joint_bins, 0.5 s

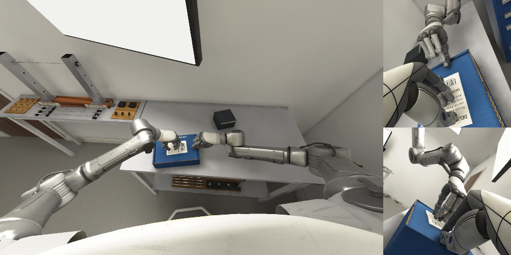R joints 29 48 -75 89 -5 33 43, 490 -66 868, 9 67 -74, 11 73 67, 0, tips 18 48 131, 18 59 136, 7 48 70, -11 45 62. L joints 27 36 -52 116 50 -63 -11, 493 60 872, 0 2 -100, -25 97 2, 17, tips 16 -34 134, 25 -68 135, 6 -67 135, -11 -68 131. Torso joints 844. Base. Head -6 53. Camera 125 -11 1535, 60 -6 -80, -11 -99 0

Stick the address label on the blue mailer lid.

127 126 128 124 128 130 126 1 128 127 128 128 129 129 128 128 128 128 129 128 128 118 122 135 114 119 144 43 128 128 128 128 128 128 128 128 128 128 128 128 128 128 128 128 128 128
